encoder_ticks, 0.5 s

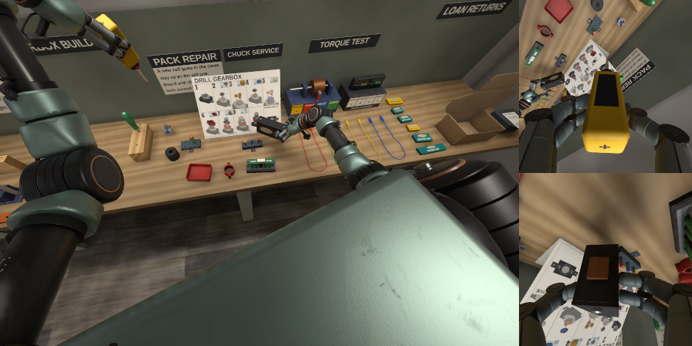R joints 17 28 67 57 -56 -146, 620 -393 131, 57 30 -77, -55 83 -8, 37, tips 0 -33 131, 12 21 129, -12 21 129. L joints 68 -12 74 16 -108 -142, 702 53 585, 47 -41 -78, 86 39 32, 36, tips 0 27 145, 12 -26 146, -12 -26 146. Torso joints 935. Base. Camera 116 -31 819, 44 -22 -87, -45 -89 0
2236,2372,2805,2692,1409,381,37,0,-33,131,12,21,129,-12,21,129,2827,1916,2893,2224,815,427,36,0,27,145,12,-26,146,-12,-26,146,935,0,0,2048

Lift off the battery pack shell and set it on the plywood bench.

2252,2368,2621,2758,1539,265,22,0,-20,127,12,10,123,-12,11,124,2827,1917,2893,2226,815,427,21,0,1,135,12,-5,139,-12,-5,139,935,0,0,2048
